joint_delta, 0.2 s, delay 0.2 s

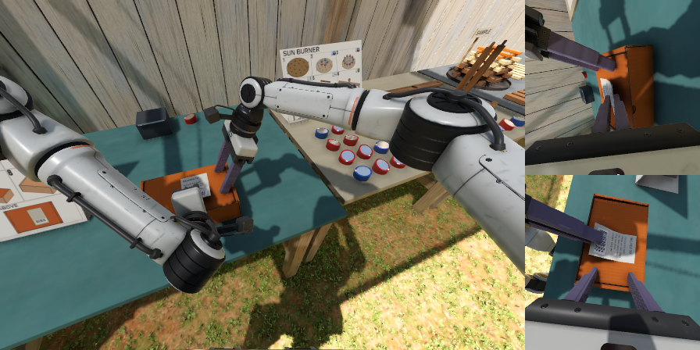R joints 89 1 -98 57 115 -68 -59, 510 116 93, -12 41 -90, 94 33 2, 71. L joints 97 19 -126 135 36 -109 53, 436 172 106, 78 33 -54, -51 -18 -84, 8. Torso joints 363. Base. Head 0 48. Camera 146 -1 511, 67 0 -74, 0 -100 0

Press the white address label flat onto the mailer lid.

R487487495474502490489501 L497482502511516482522505 B500500500 E499499
